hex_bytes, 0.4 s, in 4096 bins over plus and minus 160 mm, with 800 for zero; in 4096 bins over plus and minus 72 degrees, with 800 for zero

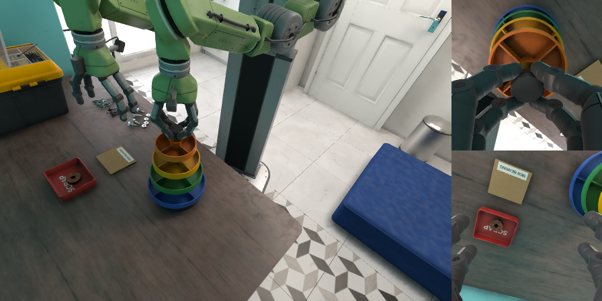R -256 377 516, 0 100 0, 92 0 -38, 113, tips 19 -65 146, 18 65 147, -18 65 146, -18 -65 147. L -73 382 451, 0 100 0, -100 0 -4, 7, tips 20 11 145, 18 -12 145, -18 -9 144, -18 10 144. Base. Camera 632, 9 69 71, 99 -12 0

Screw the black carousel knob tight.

7FE8048008008008001918008008008008008008008008008008008007FD8038048017FAD46FFF800800800800800800800800800800800800800800800
